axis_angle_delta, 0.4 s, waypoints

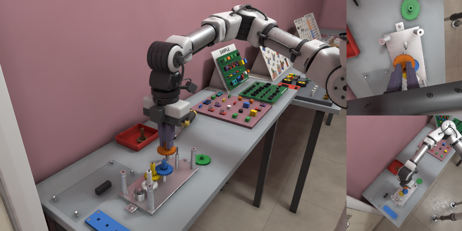R 499 367 907, 0 -1 -100, -95 -32 0, 10. Base. Camera 12 692 1275, 73 -52 -44, -58 -82 1

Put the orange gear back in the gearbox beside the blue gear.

position: 0.0 0.0 -0.9; rotation: 0.72 0.68 0.16 0.1; gripper: 0.0
